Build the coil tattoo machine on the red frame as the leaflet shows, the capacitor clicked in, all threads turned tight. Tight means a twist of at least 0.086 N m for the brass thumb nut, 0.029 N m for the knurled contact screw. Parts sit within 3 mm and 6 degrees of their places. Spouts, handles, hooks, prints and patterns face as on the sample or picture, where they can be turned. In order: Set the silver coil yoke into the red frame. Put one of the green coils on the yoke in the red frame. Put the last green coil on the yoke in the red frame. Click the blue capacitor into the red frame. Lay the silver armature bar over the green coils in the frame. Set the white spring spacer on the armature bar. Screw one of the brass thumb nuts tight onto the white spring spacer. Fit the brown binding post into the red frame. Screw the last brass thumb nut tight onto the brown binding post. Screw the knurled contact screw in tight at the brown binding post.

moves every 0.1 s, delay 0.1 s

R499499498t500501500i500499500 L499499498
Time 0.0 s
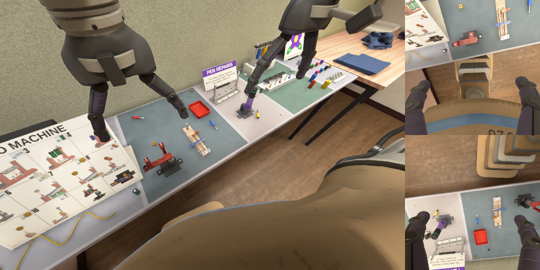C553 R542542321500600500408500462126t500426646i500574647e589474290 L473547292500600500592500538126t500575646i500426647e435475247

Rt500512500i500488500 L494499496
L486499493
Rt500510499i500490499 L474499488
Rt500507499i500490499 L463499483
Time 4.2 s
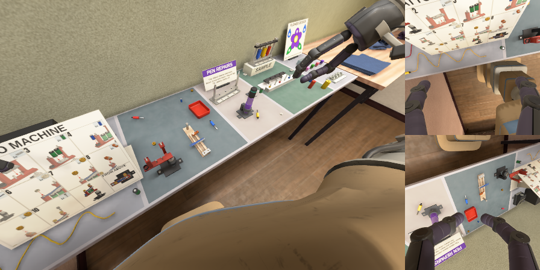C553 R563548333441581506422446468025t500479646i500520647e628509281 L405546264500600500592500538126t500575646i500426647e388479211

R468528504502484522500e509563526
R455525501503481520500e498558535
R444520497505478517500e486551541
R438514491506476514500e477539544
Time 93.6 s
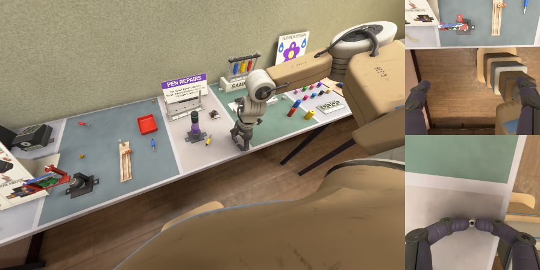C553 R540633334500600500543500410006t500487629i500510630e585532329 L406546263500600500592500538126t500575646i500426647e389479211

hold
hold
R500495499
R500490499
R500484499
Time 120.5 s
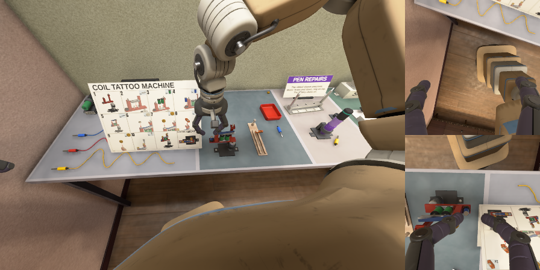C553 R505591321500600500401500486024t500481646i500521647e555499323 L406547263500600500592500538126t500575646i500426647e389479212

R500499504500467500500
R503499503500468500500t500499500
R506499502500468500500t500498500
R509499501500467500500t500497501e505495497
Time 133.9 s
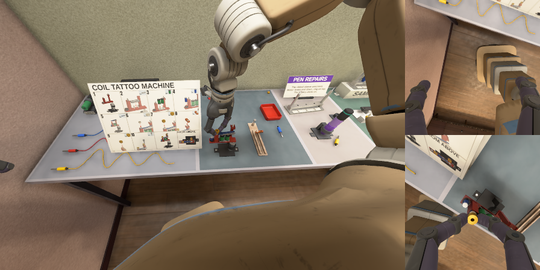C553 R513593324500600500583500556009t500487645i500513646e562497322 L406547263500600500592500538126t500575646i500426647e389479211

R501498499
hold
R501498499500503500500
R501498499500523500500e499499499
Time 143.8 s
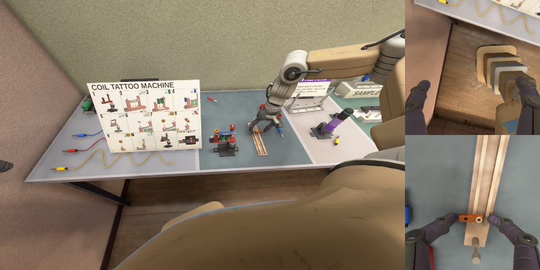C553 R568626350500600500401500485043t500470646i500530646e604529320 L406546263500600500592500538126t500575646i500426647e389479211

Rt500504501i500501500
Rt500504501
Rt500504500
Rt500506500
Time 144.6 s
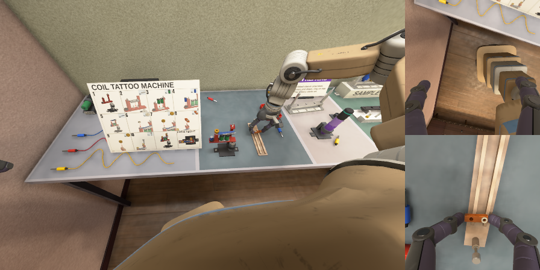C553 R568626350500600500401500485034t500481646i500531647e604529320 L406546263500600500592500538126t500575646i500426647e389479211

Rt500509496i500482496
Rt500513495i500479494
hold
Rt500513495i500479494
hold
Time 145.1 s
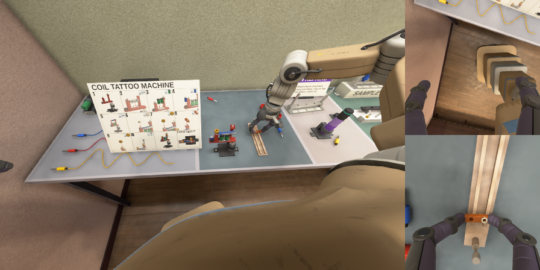C553 R568626350500600500401500485030t500482646i500529646e604529320 L406546263500600500592500538126t500575646i500426647e389479211

hold
hold
hold
R499498499
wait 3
R499489499
R499478499
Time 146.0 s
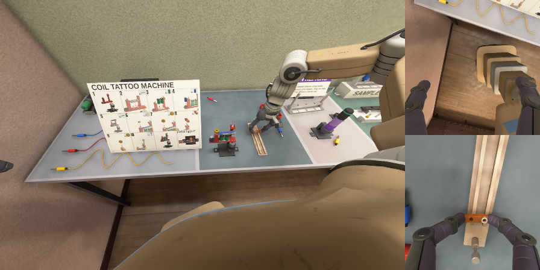C553 R567625350500600500401500485030t500482646i500529646e604529320 L406546263500600500592500538126t500575646i500426647e389479211

R499463499
R500452498
R500445498500498500500e502473493
R499444498500494500500e498467493
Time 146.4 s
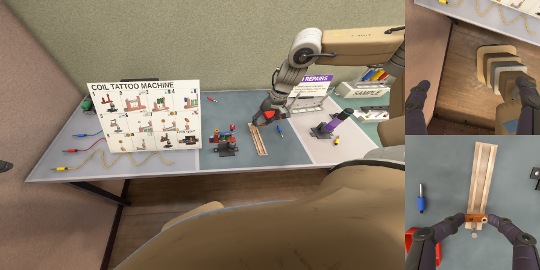C553 R567608350499600500401499485030t500482646i500529646e606522317 L406546263500600500592500538126t500575646i500426647e388479211

R493448496500482500500e492463494
R486458492500470499500e488469497
R474469486500463499500e481470500
R464477480499461499500e477474503
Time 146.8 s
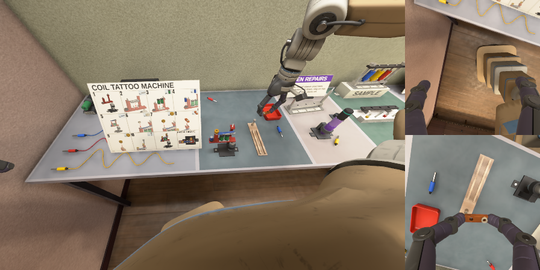C553 R562591347500600501413500451030t500482646i500529646e603509315 L406547263500600500592500538126t500575646i500426647e388479211

R457484476499461500500e472478506
R453488475500461500500e470482508
R452489475500462500500e467483508
R452490474499462500500e464485507
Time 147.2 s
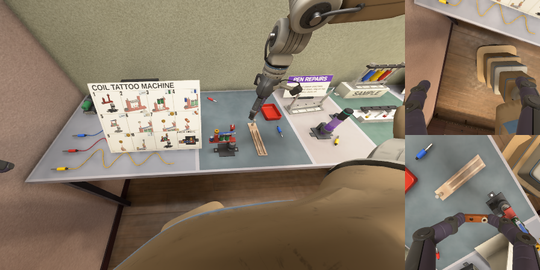C553 R544585338501600501451501413030t500482646i500529646e591500317 L406547263500600500592500538126t500575646i500426647e388479211

R455492476499463501500e465487505
R462495479499466501500
R476501486500474501500
R488507493500482501500
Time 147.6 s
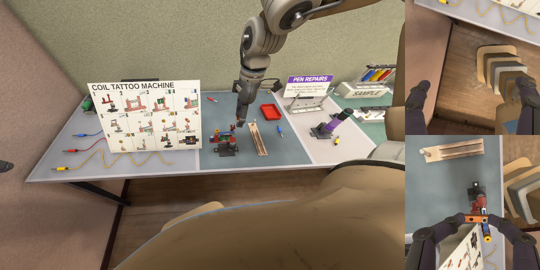C553 R528584330501600500497500400030t500482646i500529646e579496319 L406547263500600500592500538126t500575646i500426647e389479211

R497507498500491501500
hold
hold
hold
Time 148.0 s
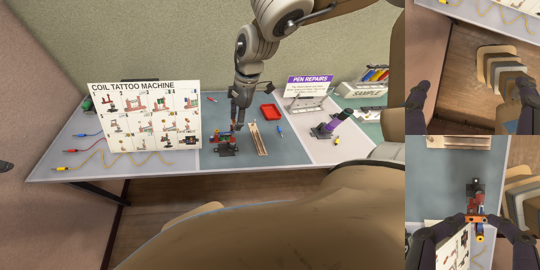C553 R527586329500600500505500400030t500482646i500529646e578497320 L406546263500600500592500538126t500575646i500426647e389479211

hold
hold
R501499499
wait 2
R501501499
R501503499500499500500
R501503499
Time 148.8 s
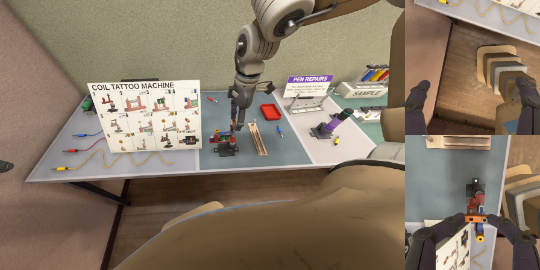C553 R528586330500600500505500400030t500482646i500529646e578497320 L406547263500600500592500538126t500575646i500426647e389479211

R501503499
R501502499
R501502499
R501502499
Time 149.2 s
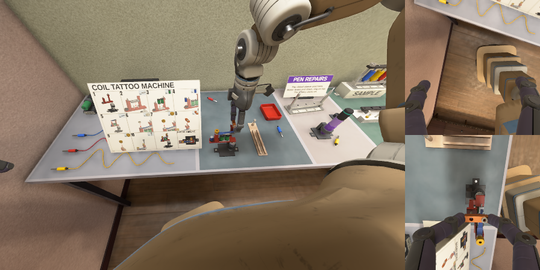C553 R528588330500600500506500400030t500482646i500529646e578498321 L406547263500600500592500538126t500575646i500426647e389479211

R500502499
R500502499
R500502499
R501503499
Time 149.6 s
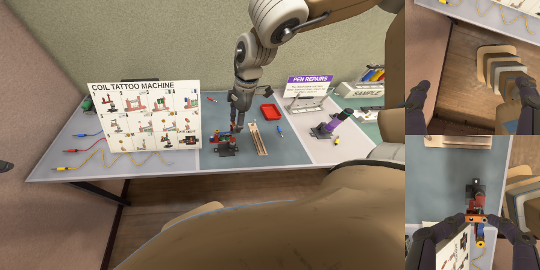C553 R528589330500600500506500400030t500482646i500529646e578499321 L406547263500600500592500538126t500575646i500426647e389479211

R501503499
R501503499
R500503499
hold
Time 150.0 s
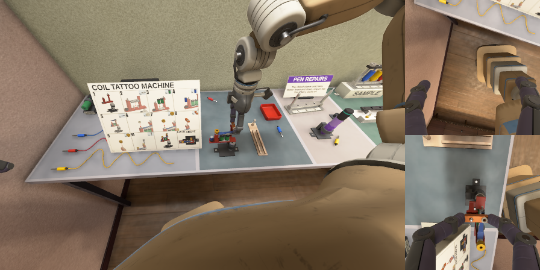C553 R528591330500600500506500400030t500482646i500529646e577500322 L406547263500600500592500538126t500575646i500426647e389479211

hold
hold
Rt500509497i500484496
Rt500503499i500494499
Rt500499500i500501500
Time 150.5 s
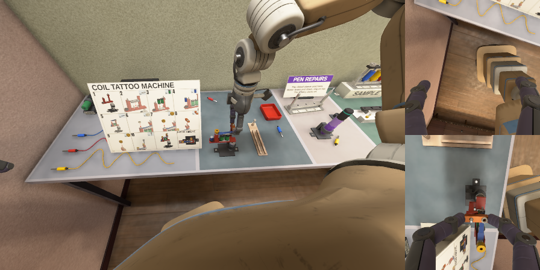C553 R528592330500600500506500400032t500481646i500529647e577500322 L406547263500600500592500538126t500575646i500426647e389479211

Rt500497500i500503500
Rt500496500i500505500
Rt500489500i500505500
Rt500491500i500502500
Ri500497500
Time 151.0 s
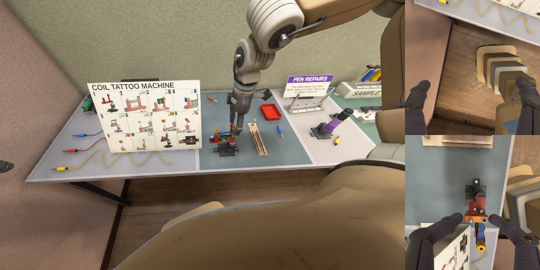C553 R528592330500600500506500400045t500473646i500534647e577500322 L406547263500600500592500538126t500575646i500426647e389479211

Ri500496500
hold
hold
hold
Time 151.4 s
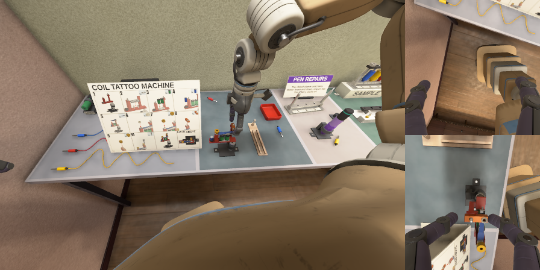C553 R528592330500600500506500400045t500469646i500531647e577500322 L406547263500600500592500538126t500575646i500426647e389479211

hold
R501493499
R501486499
R501478498
R501474498
R500476499
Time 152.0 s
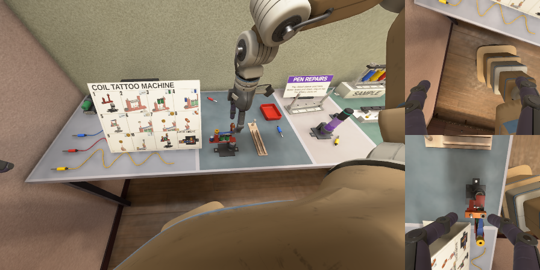C553 R528586329500600500506500400045t500469646i500531647e579496319 L406547263500600500592500538126t500575646i500426647e389479211

R500482499
R501491499e498493496
hold
hold
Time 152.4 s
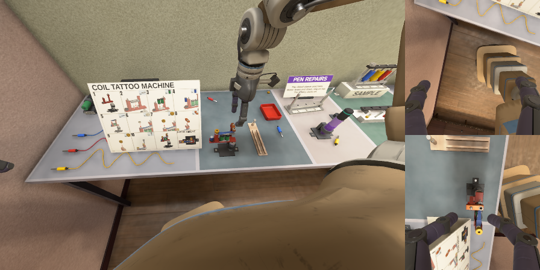C553 R528580330500600500506500400045t500469646i500531647e579494317 L406547263500600500592500538126t500575646i500426647e389479211

hold
B499498502
B498490508
B496479517
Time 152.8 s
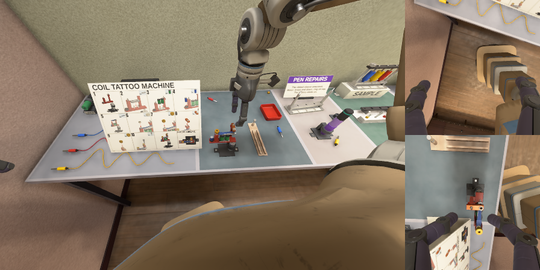C553 R528580330500600500506500400045t500469646i500531647e580494318 L406547263500600500592500538126t500575646i500426647e390479211

B493468526
R504499500 B491458534
B490450540
B489443546
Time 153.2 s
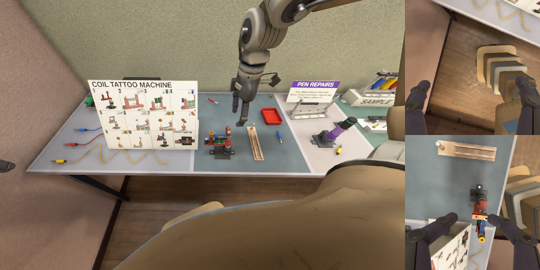C553 R528580330500600500506500400045t500469646i500531647e580494318 L406547263500600500592500538126t500575646i500426647e389479211

B488440548
B488439550
B488439549
B488443546
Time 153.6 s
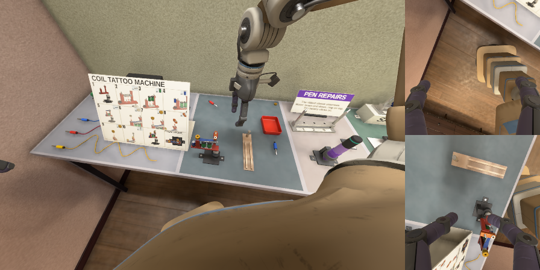C553 R528580330500600500506500400045t500469646i500531647e578494318 L405547263500600500592500538126t500575646i500426647e388479211

B489447543
B491455536
B493463529
B494474520
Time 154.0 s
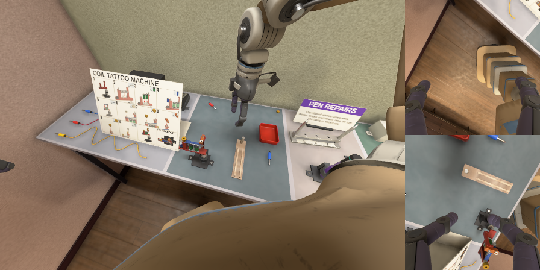C553 R527580330500600500506500400045t500469646i500531647e578494318 L405546263500600500592500538126t500575646i500426647e388479211

B497486511
hold
hold
hold
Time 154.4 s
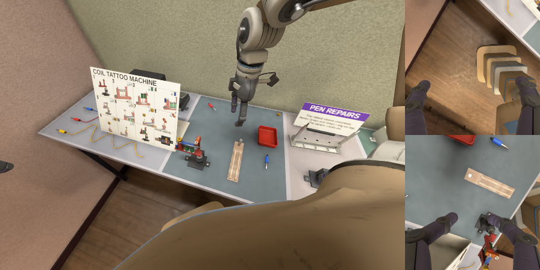C553 R527580330500600500506500400045t500469646i500531647e578493318 L405547263500600500592500538126t500575646i500426647e388479211

hold
hold
R509501504501498499500t500505500i500495500
R517503511502496498500
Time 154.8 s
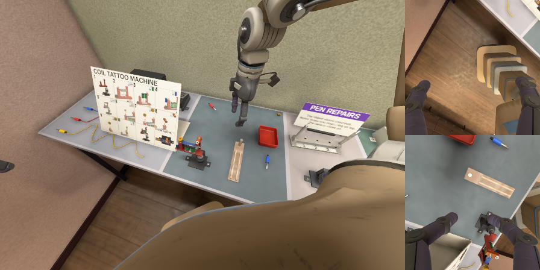C553 R529580330500600501507501400043t500470646i500530647e579494318 L406547263500600500592500538126t500575646i500426647e389479211

R529505519502494497500t500505500i500495500
R538507525503492496500t500505500i500495500
R545509528504491494500i500495500
R547509530504491494500t500507498i500490497e516507498
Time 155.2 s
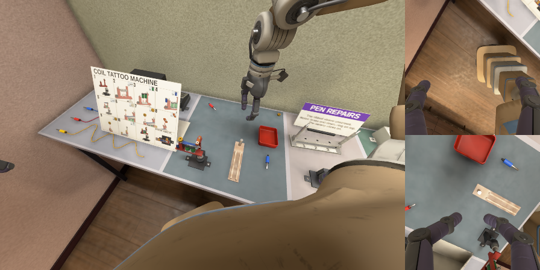C553 R543583340505600504517503402029t500477646i500523647e587497317 L406547263500600500592500538126t500575646i500426647e389479211

R548509531504490493500t500501500i500498500e516507498
R547509531504490493500e514507498
R547510531504490493500
R547509531504490493500
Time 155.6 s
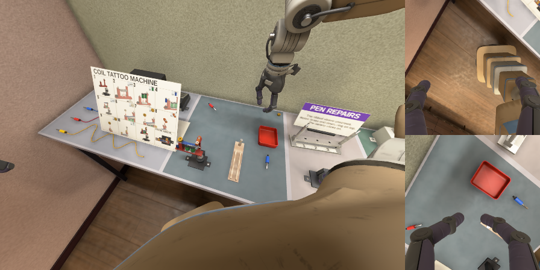C553 R562588353513599510531505405025t500479646i500521646e593500316 L406547263500600500592500538126t500575646i500426647e388479211

R547509531504490493500
R547510531504490492500
R546510531503491492500
R547509531503491492500
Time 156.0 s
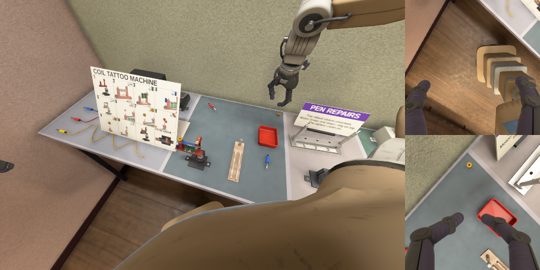C553 R582592367521597515544505411026t500478646i500521646e598505316 L406547263500600500592500538126t500575646i500426647e388479211

R546509531503490492500
R544512530503490492500e507523506
R538524525503490491500e507531508
R528536518503490492500e505535509
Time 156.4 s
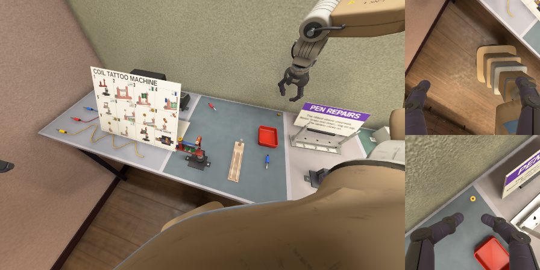C553 R600599379528594521557501418026t500478646i500521646e601514319 L406547263500600500592500538126t500575646i500426647e388479211

R514543510503493494500e503535508
R505543504e502536507
R499536500e500529505
R499525499e500523503
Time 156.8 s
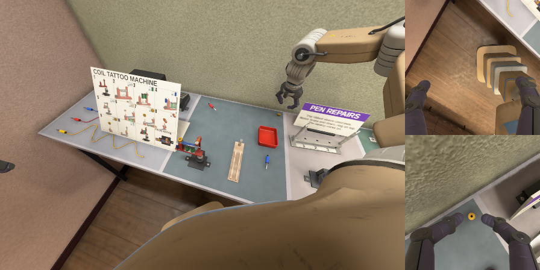C553 R604617382532592525561500421026t500478646i500521646e601527321 L406547263500600500592500538126t500575646i500426647e388479211

R499512498e499511502
Re499503501
hold
hold
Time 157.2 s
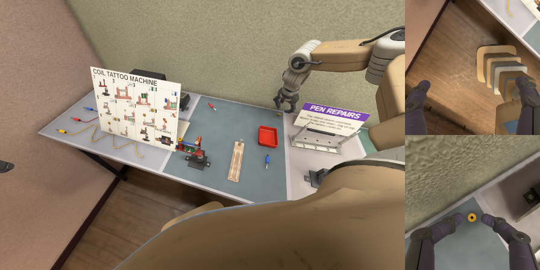C553 R604620382532591525562500421026t500478646i500521646e602530321 L406546263500600500592500538126t500575646i500426647e388479211

R499498499
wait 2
R498498499
hold
R499497498
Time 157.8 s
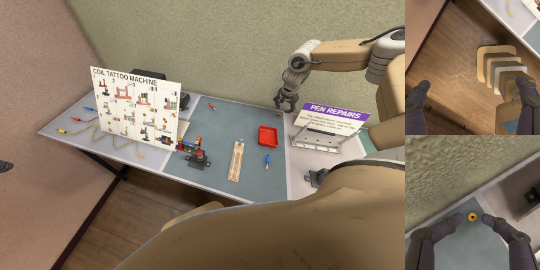C553 R603620382532591525562500421026t500478646i500521646e602530322 L406546263500600500592500538126t500575646i500426647e388479211

hold
hold
R500504499
R501509498e498509503
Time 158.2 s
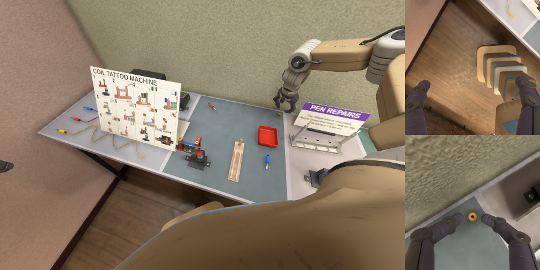C553 R603620382532591525562500421026t500478646i500521646e602530322 L406546263500600500592500538126t500575646i500426647e388479211

R501516498e498514503
R500518498e495514503
R500516499500499500500e495512503
R500511499
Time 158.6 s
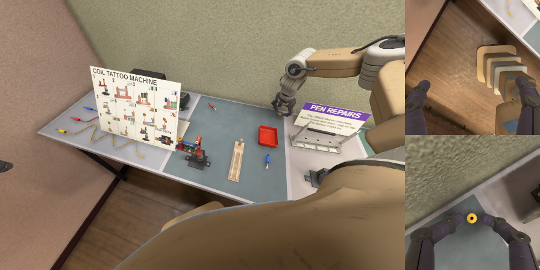C553 R604627381532591525562500421026t500478646i500521646e601535322 L406546263500600500592500538126t500575646i500426647e388479211

R499506498
R499501498
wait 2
R499501498
R498501498
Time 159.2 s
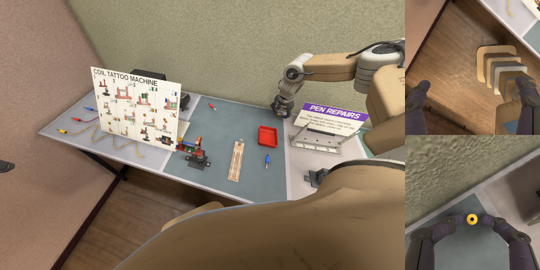C553 R604629382532591525562500422025t500479646i500521646e601536322 L406547263500600500592500538126t500575646i500426647e388479211

hold
Rt500499501
Ri500501501
Rt500498501
Rt500504501i500496501
Rt500505500i500495500
Rt500506500
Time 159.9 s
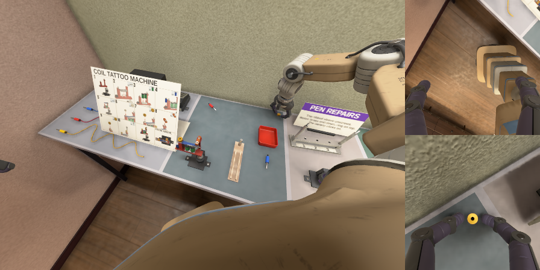C553 R604629382532591526562500422023t500480647i500521647e601536323 L406547263500600500592500538126t500575646i500426647e388479211

Rt500506500i500494500
Rt500506500i500495500
Rt500506500i500495500
Rt500504498i500496498
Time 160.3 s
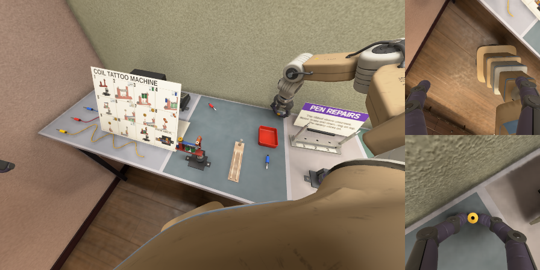C553 R603629382531591526562501422014t500485647i500516647e601536322 L406547263500600500592500538126t500575646i500426647e389479211

Rt500508496i500489495
Rt500512494i500483492
Rt500513495i500482493
hold
